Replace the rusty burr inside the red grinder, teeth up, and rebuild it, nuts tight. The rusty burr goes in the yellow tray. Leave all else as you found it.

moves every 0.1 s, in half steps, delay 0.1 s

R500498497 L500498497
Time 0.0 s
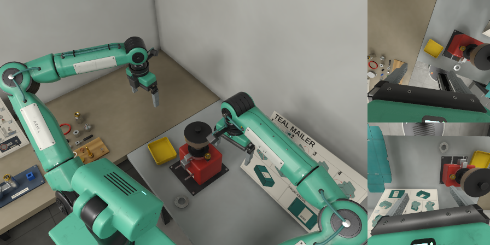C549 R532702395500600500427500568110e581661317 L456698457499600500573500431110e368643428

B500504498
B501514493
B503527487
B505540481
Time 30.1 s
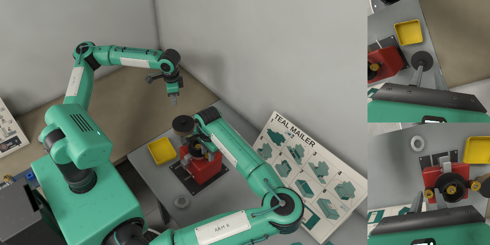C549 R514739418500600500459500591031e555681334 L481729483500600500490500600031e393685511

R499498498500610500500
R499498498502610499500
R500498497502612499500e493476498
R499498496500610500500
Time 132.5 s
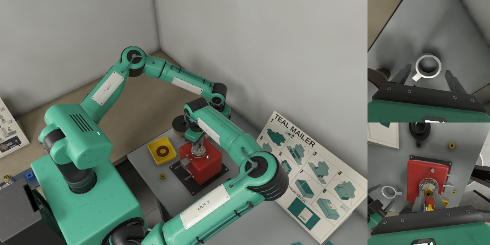C549 R505739430500600500436500423023e542659347 L528772480500600500594500467090e443681493

R500490497
hold
hold
R500490497500502500510
R500490497500502500508
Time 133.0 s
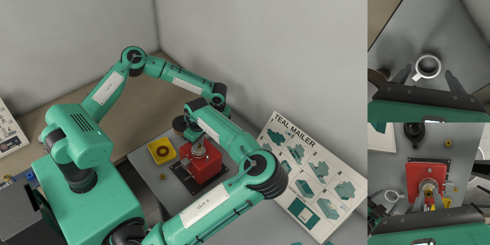C549 R505739430500600500434500425023e542659348 L528772480500600500594500467090e442680493

hold
hold
R499500498500474500500
R499500498500430500500
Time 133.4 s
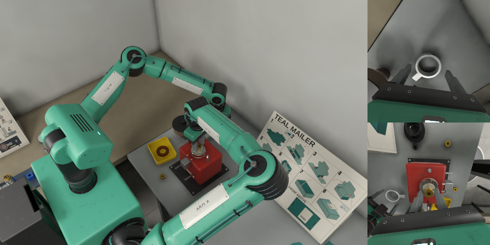C549 R505738429500600500435500424031e542659347 L528772480500600500594500467090e443680493

R499500498500400500500e516530501
R498500497500392500500
R498500497500390500500
R499500498500390500500
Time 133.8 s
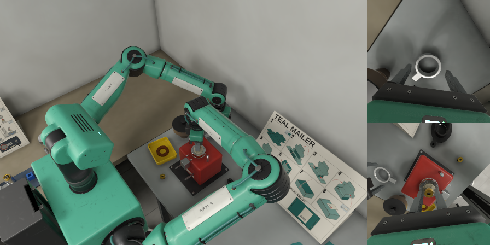C549 R505738429500600500492500400031e544664347 L528772480500600500594500467090e443680493

R499500498500390500500
R499500498500390500500
R499500498500390500500e511528502
R499500498501390502500
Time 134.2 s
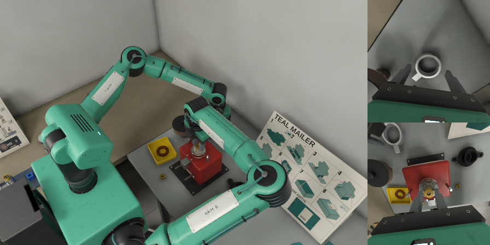C549 R505738429500600500575500434031e548673348 L528772480500600500594500467090e442680493

R498500497500388500500
R498500497500390500500
R499498498500390500500
R499500498500390500500e505522504
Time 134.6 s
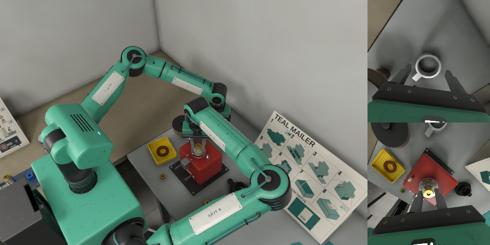C549 R505739429500600500600500501031e550677348 L528772480500600500594500467090e442680493

R499500498500390500500
R497500500500390500500
R499500498500390500500
R499500498500388500500
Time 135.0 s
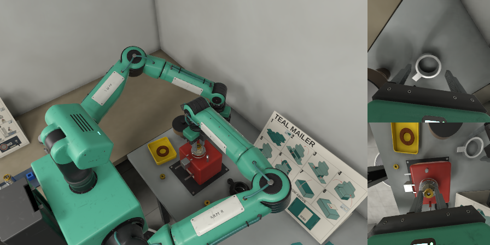C549 R505739429501600500560499580031e551684349 L528772480500600500594500467090e442680493

R499498498500390500500
R498500497500390500500e502516503
R499500498500388500500
R499498498500390500500
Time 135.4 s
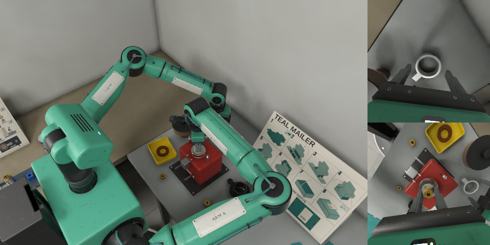C549 R505739429500600501480499598031e552687349 L528772480500600500594500467090e443680493

R499500498500392500500
R499500498500390500500
R499500498499388498500
R498500497499390498500e499512506
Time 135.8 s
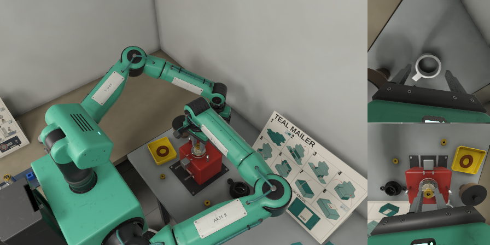C549 R505739429500600501421499561031e552691349 L528772480500600500594500467090e443680493

R498498497500390500500
R499498498500390500500
R499500498500414500500
R499500498500458500500
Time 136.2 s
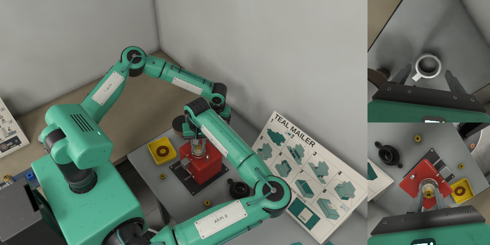C549 R505739429500600501401500483031e553694350 L528772480500600500594500467090e442680493

hold
hold
R499498498500500500469
hold
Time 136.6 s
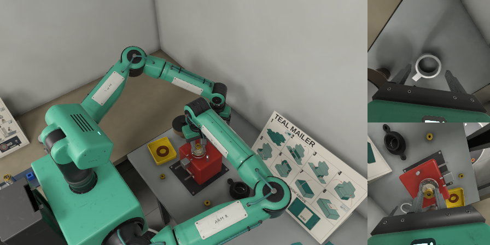C549 R505739429500600500406500465031e553695350 L528772480500600500594500467090e442680493

hold
hold
R499498498500526500500
R499498498500570500500
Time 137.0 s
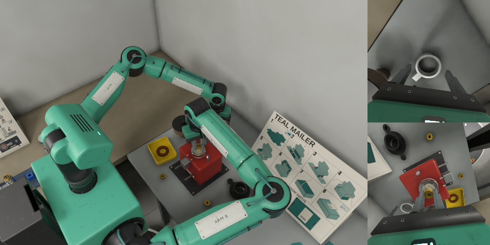C549 R505739429500600500406500465022e553695350 L528772480500600500594500467090e442680493

R499498498500598500500e499484498
R499498498500608500500
R499498498500610500500
R499498498500612500500
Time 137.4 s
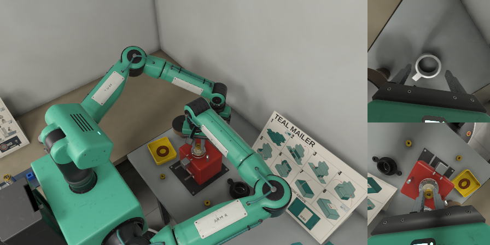C549 R505739429500600500408500538022e552691350 L528772480500600500594500467090e443680493

R499498498500610500500
R499498498500610500500
R499498498500610500500e498482497
R499498498500610500500
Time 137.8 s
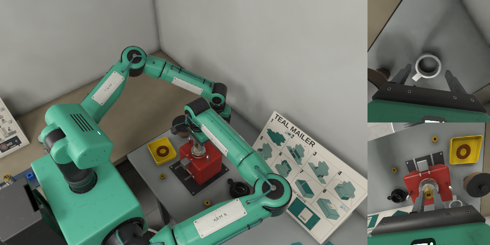C549 R505739429500600500456500590022e552689349 L528772480500600500594500467090e443680493

R499498498499610498500
R499498498499610498500
R499498498500612500500e496480498
R499498498502610499500
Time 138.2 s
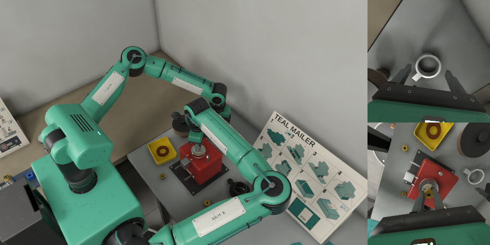C549 R505740429500600500546500589022e551684349 L528772480500600500594500467090e443680493

R499498498502610499500
R499498498500610500500
R499500498500610500500
R499500498500610500500e493476500
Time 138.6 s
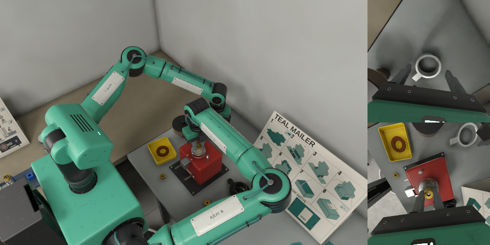C549 R505740429500600500596500526022e550680348 L528772480500600500594500467090e442680493

R499500498500610500500
R499500498499610498500
R499500498499610498500
R499500498502610499500
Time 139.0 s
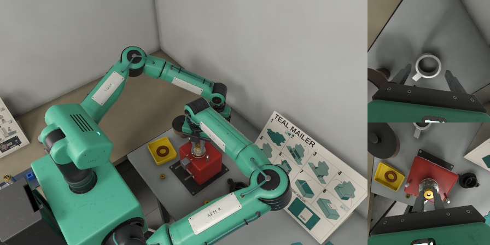C549 R505740429500600500590500456022e549675348 L528772480500600500594500467090e443680493

R499500498502610499500e488472501
R499500498500610500500
R499500498500610500500
R499500498499610498500
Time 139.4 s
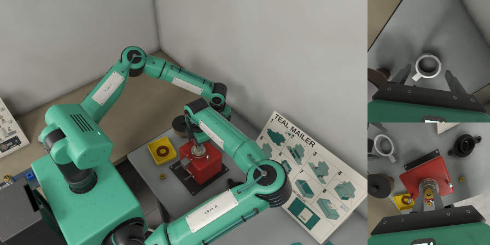C549 R505740429500600501518501402022e546668347 L528772480500600500594500467090e443680493

R499500498499610498500
R499500498500610500500e482466503
R499500498500586500510
R500498497500542500510
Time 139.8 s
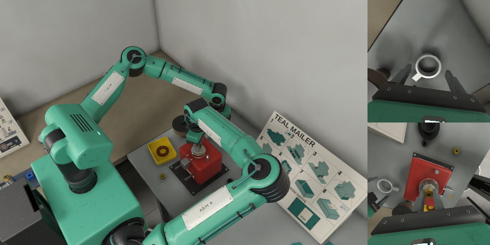C549 R505740429500600500442500419021e543660348 L528772480500600500594500467090e443680493

R500498497
hold
R498498497500474500500
R497498500500430500500
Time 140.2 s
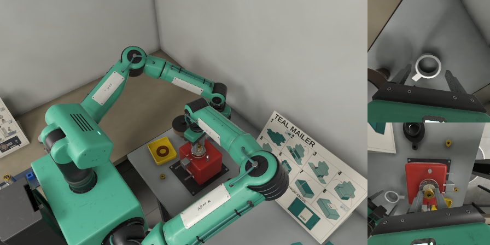C549 R505740429500600500433500426031e542660348 L528772480500600500594500467090e443680493

R499498498500400500500
R499498498500390500500
R499498498500388500500
R499500498500388500500
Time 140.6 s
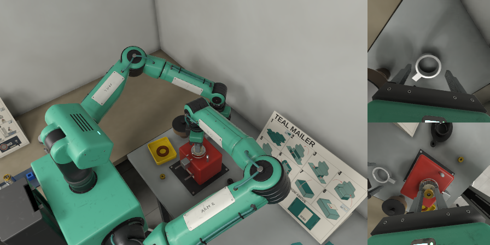C549 R505740429500600500492500400031e545666348 L528772480500600500594500467090e443680493

R499500498500390500500
R499498498500390500500e510528500
R499498498500390500500
R498498497500390500500
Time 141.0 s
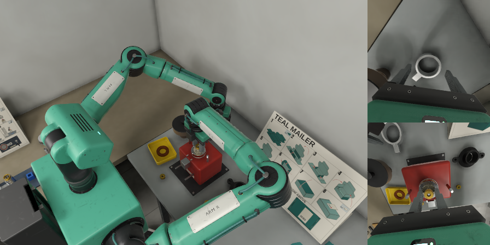C549 R505740429501600500569500427031e548673348 L528772480500600500594500467090e442680493

R498498497501388502500
R499500498500388500500e508524501
R499500498500388500500
R497498500500388500500
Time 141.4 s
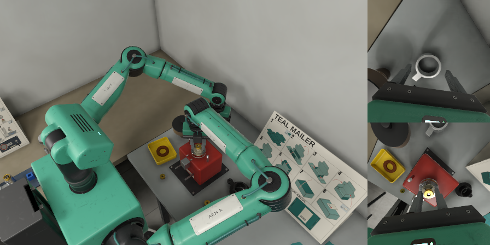C549 R505740429501600500599499512031e550680348 L528772480500600500594500467090e443680493

R499498498500414500500
R499498498500458500500
hold
hold
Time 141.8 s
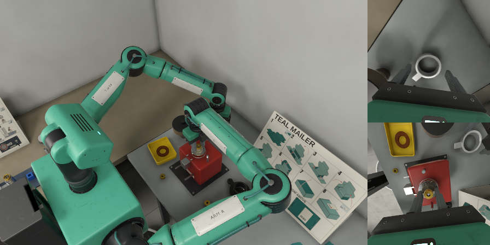C549 R505740429500600500581499558031e551682349 L528772480500600500594500467090e443680493

R499498498500502500469
hold
hold
hold
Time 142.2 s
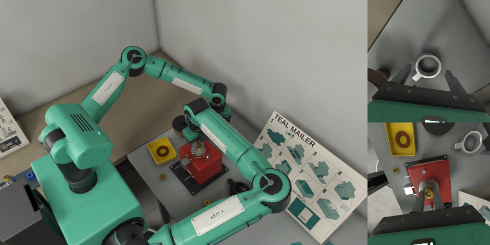C549 R505740429500600500582500558023e551682349 L528772480500600500594500467090e443680493

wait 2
R499500498500546500500
R499500498500592500500e494480499
R499500498500610500500
R499500498500612500500
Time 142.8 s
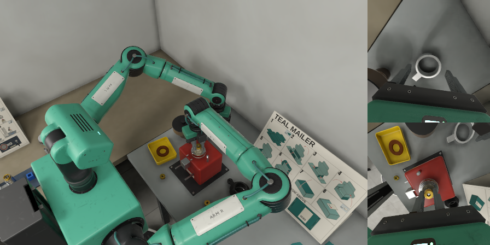C549 R505740429500600500598500518023e550678348 L528772480500600500594500467090e443680493

R499500498500610500500
R499500498500610500500
R498500497500610500500
R498500497500610500500e490472500 L499500498
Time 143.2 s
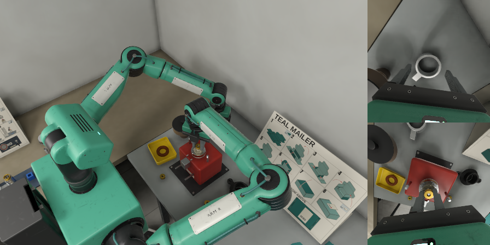C549 R505740429500600500585500448023e549675348 L528772480500600500594500467090e443680493

R498500497500612500500 L499514498
R498500497500610500500 L497528500
R499500498499612498500 L497534500
R499500498499610498500 L497532500
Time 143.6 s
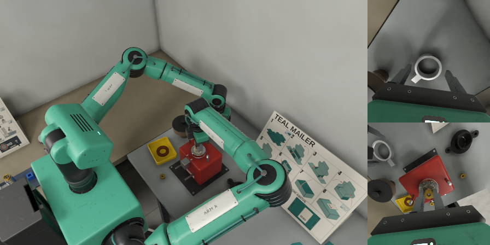C549 R505740429500600500519500402023e547669348 L528775480500600500594500467090e443682493

R499500498500612500500 L497522500
R499500498500604500500 L497512500
R499500498500564500500 L499502498
R499500498500524500500
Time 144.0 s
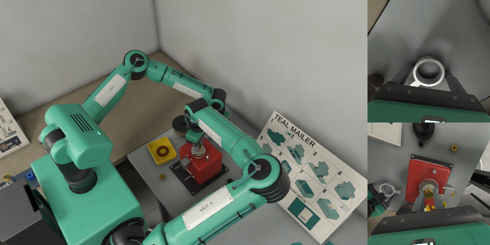C549 R505740429500600500442500419023e544662348 L528780480500600500594500467090e444685494

hold
R499500498500498500510 L499498498500500500460
R499500498500498500508 L499498498500500500460
L499498498500500500460
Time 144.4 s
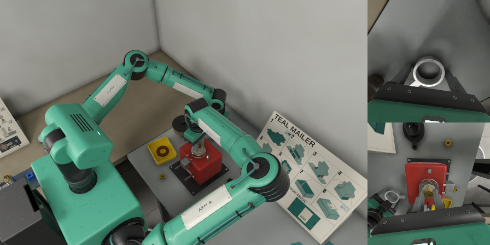C549 R505740429500600500433500426031e543662348 L528781480500600500594500467084e444686494

L499496498500500500490
R499496498502492499500 L499496498500500500490
R499498498500454500500e504510502 L499486498500500500490
R498498497500412500500 L498472497
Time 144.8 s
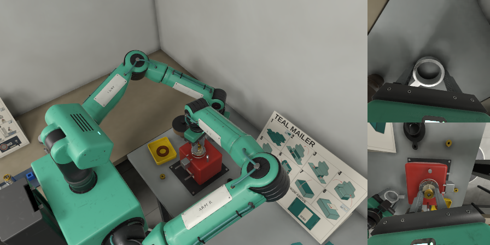C549 R505740429500600500435500424031e543662347 L528781480500600500594500467075e444686494

R496498498500392500500 L494450499e493474498
R499498498500390500500 L491430504e484462499
R499498498500390500500 L478412511e470458507
R499498498500390500500 L464406519e455458513
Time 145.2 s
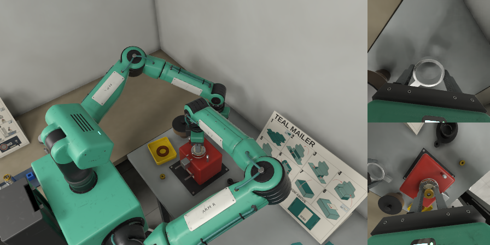C549 R505740429500600500512500401031e547669348 L526769481500600500594500467075e439677495

R498500497500390500500 L449410528e443462520
R499500498500390500500 L439422535e434466521
R499498498500390500500 L429434542e423470524
R499498498500390500500 L422442545e421478524
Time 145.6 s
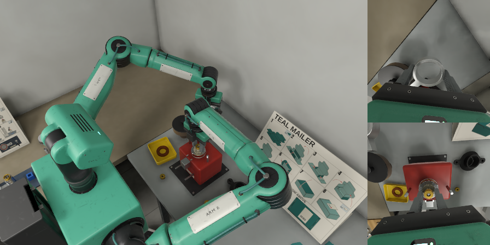C549 R505740429500600500575500434031e548674348 L517752487501600500594499467075e428670498

R499498498502390499500 L418450548e418486523
R498500497500390500500 L417452549
R499498498500390500500 L417452549e416514527
R499498498500390500500 L420452546e418520523
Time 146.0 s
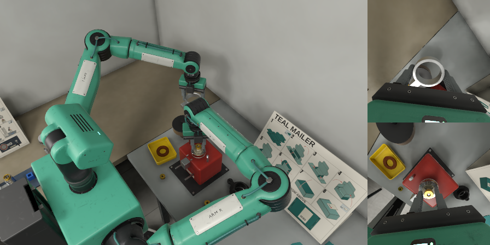C549 R505740429501600500599499511031e550679348 L499741497501600500594499467075e408666503

R499498498500390500500 L428456540e431510514
R499500496500390500500 L444456531
R501500494500390500500 L463464520
R500500497498390501500 L477476509
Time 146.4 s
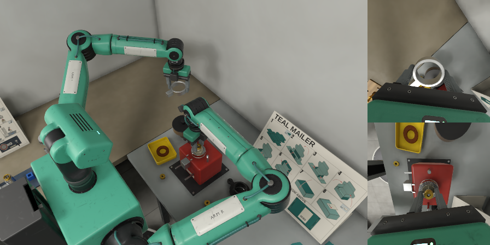C549 R505740430501600500560499580031e551684349 L484732506501600500594499467075e391668506

R500498497498388501500e502516503 L490488503
R499498498500388500500
R498498497500390500500
R499498496500390500500
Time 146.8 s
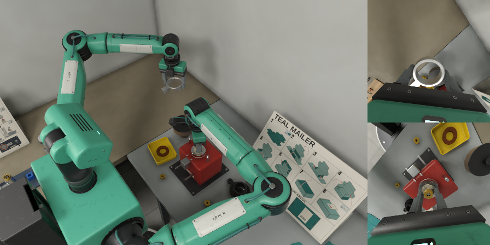C549 R505740430500600500471500596031e552689349 L481729508500600500594500467075e388668506

R500498497500390500500
R500498497500390500500e499512506
R499500498500390500500
R498498497500390500500
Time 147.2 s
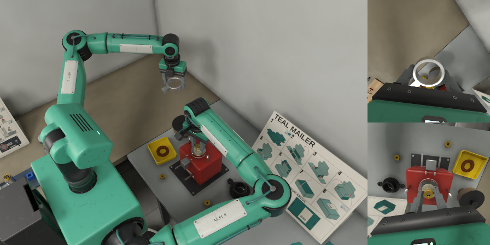C549 R505740430500600500415500553031e552692350 L481729508500600500594500467075e388668506

R499498496500392500500
R500498497500398500500
R500500497500434500500
R499498498500476500500
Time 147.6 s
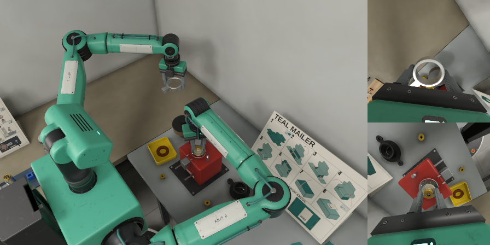C549 R505740429500600500403500475031e553695350 L481729508500600500594500467075e388668506

R498498497
R498498497500500500469
hold
hold
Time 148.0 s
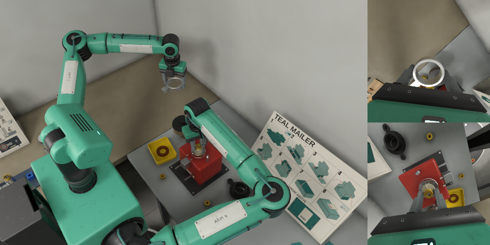C549 R505740430500600500406500465022e553695350 L481729508500600500594500467075e388668506

hold
R499498496500508500500
R499498496500548500500
R499498496500588500500e499486498
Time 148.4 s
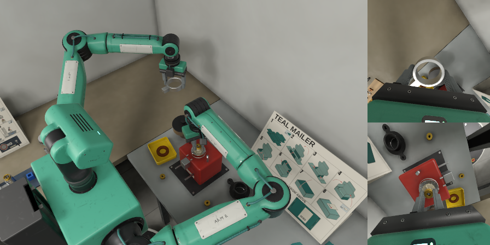C549 R505740430500600500404500471021e553695350 L481729508500600500594500467075e388668506

R499498496500606500500
R498498497502610499500
R498498497502612499500
R498498497500610500500
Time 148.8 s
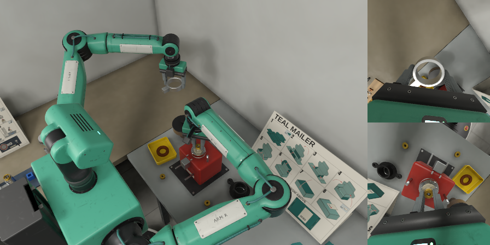C549 R505740430500600500408500538021e553692350 L481729508500600500594500467075e388668506

R498498497500610500500e497482500
R498498497500612500500
R496498498500610500500
R496498498500610500500
